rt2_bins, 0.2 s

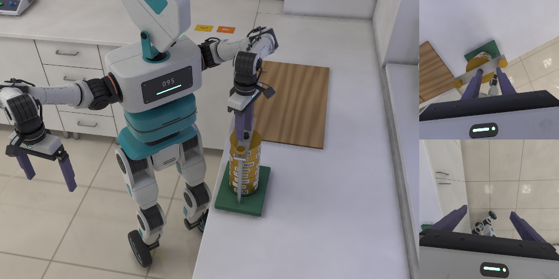R 398 -501 353, 0 0 -100, -79 -62 0, 128. L 502 86 325, 0 0 -100, 44 -90 0, 43. Base. Camera 1349 -536 1265, -63 37 -68, 52 85 -3

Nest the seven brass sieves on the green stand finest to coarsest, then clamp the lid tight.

0 128 128 128 128 128 128 0 118 138 128 128 128 211 169 128 128 128
